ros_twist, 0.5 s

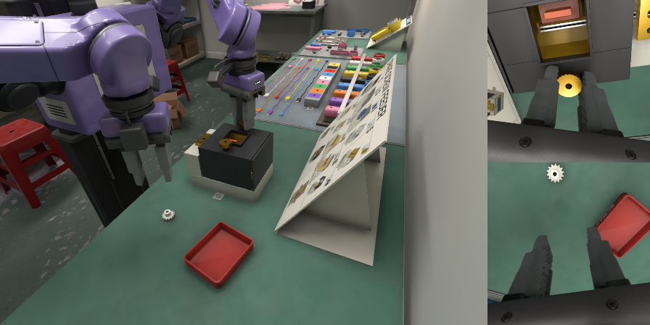R 413 -253 951, 0 -1 -100, 84 55 0, 38. L 465 8 932, 0 0 -100, -94 33 0, 24. Base. Camera 729 -513 1244, -37 71 -60, 90 43 -5

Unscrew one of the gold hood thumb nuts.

right_twist: {linear: {x: 0.000, y: 0.000, z: 0.000}, angular: {x: 0.00, y: 0.00, z: 0.00}}
right_gripper: {position: 0.038}
left_twist: {linear: {x: 0.002, y: 0.001, z: 0.000}, angular: {x: 0.01, y: 0.00, z: 0.47}}
left_gripper: {position: 0.000}
cmd_vel: {linear: {x: 0.000, y: 0.000}, angular: {z: 0.000}}
